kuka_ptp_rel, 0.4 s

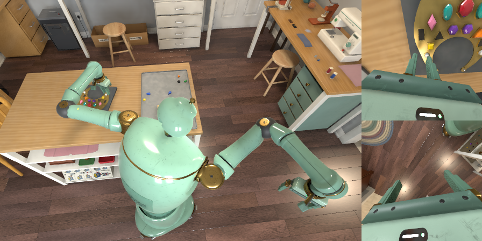R joints 129 13 62 108 15 132 3, 257 -565 193, 0 0 -100, 0 100 0, 110. L joints 93 121 -72 106 136 -112 33, 279 621 57, 1 1 -100, -18 98 1, 23. Torso joints 146. Base. Camera -139 -261 1009, 45 30 -84, 56 -83 0

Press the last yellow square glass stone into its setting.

R: PTP_REL {A1 -0.09, A2 -0.01, A3 0.04, A4 0.04, A5 0.06, A6 -0.01, A7 0.01}
L: PTP_REL {A1 1.92, A2 -4.27, A3 1.81, A4 9.80, A5 2.12, A6 -3.12, A7 -4.93}
